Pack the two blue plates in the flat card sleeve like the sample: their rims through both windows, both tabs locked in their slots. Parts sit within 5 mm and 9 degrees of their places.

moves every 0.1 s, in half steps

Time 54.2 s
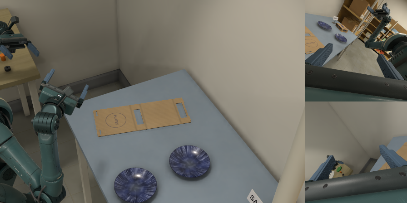C544 R439760544518509598590538480110e423828478 L380800621565507424431463437110e286840654

hold
B500499500
B501497499
B503493497
B505489495
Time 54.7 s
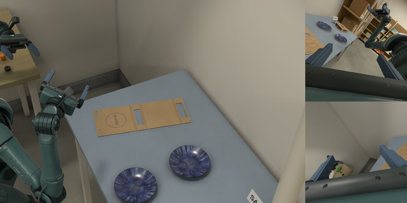C544 R440760543518509598590538480110e424828477 L382799620565507424431463438110e288840653

B507485494
B508482492
B509479491
B510476490
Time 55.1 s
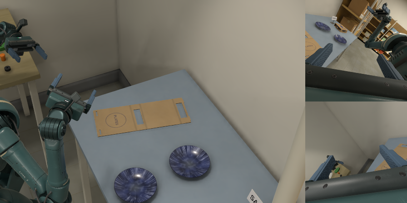C544 R447760537520509597590538478110e429828471 L390800616563507423430463439110e297840651

B511473489
B513470487
B514467486
B515465486
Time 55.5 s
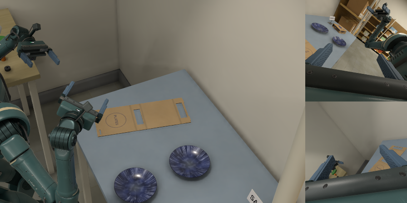C544 R458760527524509597589538474110e438828462 L405800607560507420427463442110e313840646

B515464485
B516462484
B516461483
B517460483
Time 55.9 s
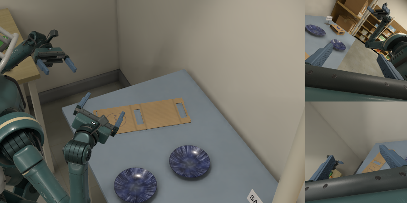C544 R472760513528509595587538470110e449828449 L422800596556507418425463445110e332840639

B517459483
B517459483
B517459483
B516460483
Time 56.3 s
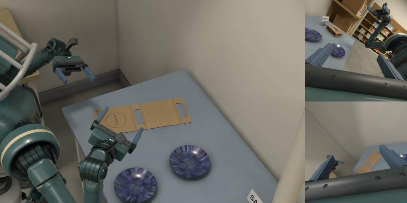C544 R487760497533509594586538466110e461828434 L441800583552507415422463449110e353840630

B516461483
B516462484
B516464485
B515465485
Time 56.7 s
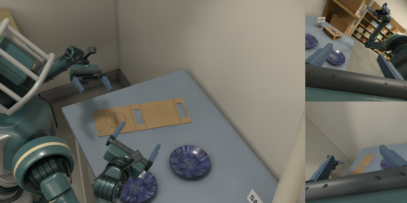C544 R500760482537509592584538462110e471828420 L458800569548507413420463453110e373840621

B514467486
B513469487
B512471488
B511474489
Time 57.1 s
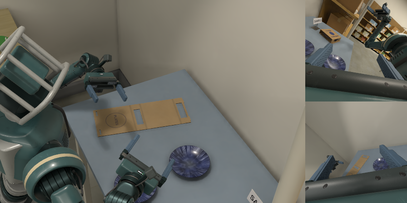C544 R510760469541509591583538459110e478828408 L472800558545507411418463456110e388840612

B509477491
B508481492
B507484493
B506488495
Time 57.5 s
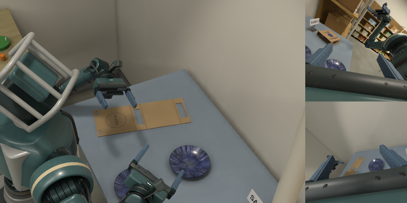C544 R516760460543509590582538457110e483828401 L480800550542507410417463458110e398840607

B504492497
B502495498
hold
hold
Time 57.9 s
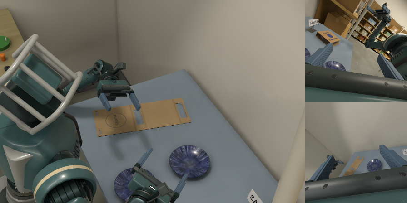C544 R518760458544509589581538456110e484828398 L482800548542507409417463459110e401840605

hold
L500508500500500504500
L498520499501498512500
L497538501500498522500
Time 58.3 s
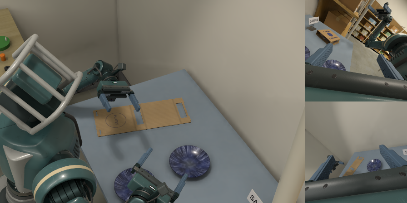C544 R518760458544509589581538456110e484828398 L482801548542509410418460458110e400840605

L496550500498496530479
L496560500498494535500
L496564500499494538462
L496564500498492539500
